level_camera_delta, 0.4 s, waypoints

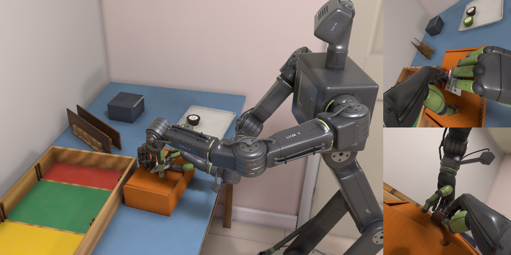R -84 878 1214, -84 48 26, -45 -88 14, 0, tips 14 40 123, 21 54 125, 5 54 124, -12 50 121, -28 52 109. L -125 888 1196, 3 100 -9, 42 -10 -90, 72, tips 15 -4 125, 22 -91 126, 4 -90 125, -13 -91 122, -28 -93 108. Base. Camera 996, 0 52 86, 100 1 0

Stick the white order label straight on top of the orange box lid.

R500497500500500500521t501487500i500509500m500509500r500513500l500514500 L501506498498500498502t500500500i500499500m500497501r500500500l500500500 B500500500
